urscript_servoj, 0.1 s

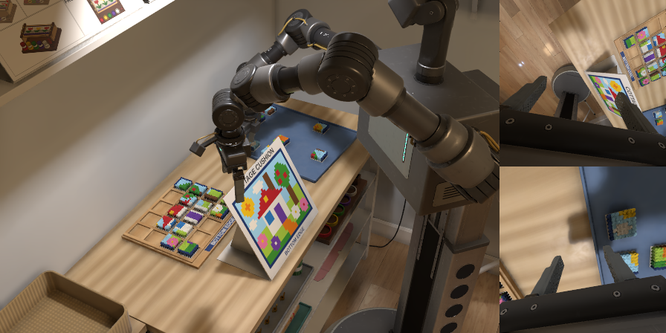R joints 40 84 -76 92 -49 -11 -34, 333 -642 80, 9 -8 -99, -78 -62 -2, 65. L joints 136 -13 -139 83 -31 50 -166, 536 -20 435, 0 0 -100, 0 -100 0, 110. Torso joints 847. Base. Camera 786 1043 1330, -21 -76 -61, -96 29 -3
servoj([0.6934, 1.4637, -1.3290, 1.6042, -0.8599, -0.1947, -0.5902]) # right
rq_move(105) # right
servoj([2.3741, -0.2338, -2.4322, 1.4566, -0.5325, 0.8761, -2.8919]) # left
rq_move(0) # left
set_torso([0.847])
set_base([0.000, 0.000, 0.0000])

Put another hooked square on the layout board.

servoj([0.5798, 1.5751, -1.3925, 1.6214, -0.7122, -0.0805, -0.6178]) # right
servoj([2.3731, -0.2346, -2.4333, 1.4547, -0.5325, 0.8765, -2.8928]) # left
set_base([0.000, 0.000, -0.0003])
